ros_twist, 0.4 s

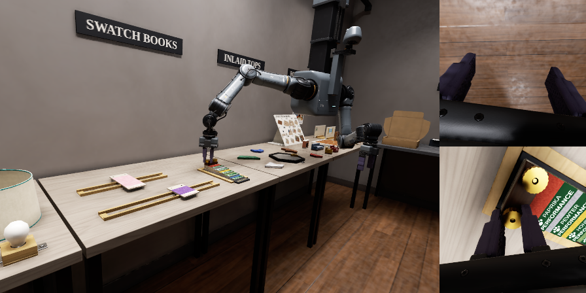R -47 -799 60, 0 0 -100, 66 75 0, 25. L 389 -44 60, 0 0 -100, 0 100 0, 94. Base. Camera 983 -1432 382, -81 55 -20, 55 83 6

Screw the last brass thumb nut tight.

right_twist: {linear: {x: 0.001, y: -0.001, z: -0.001}, angular: {x: 0.01, y: 0.00, z: -2.11}}
right_gripper: {position: 0.013}
left_twist: {linear: {x: 0.000, y: 0.000, z: 0.000}, angular: {x: 0.00, y: 0.00, z: 0.00}}
left_gripper: {position: 0.094}
cmd_vel: {linear: {x: 0.000, y: 0.000}, angular: {z: 0.000}}
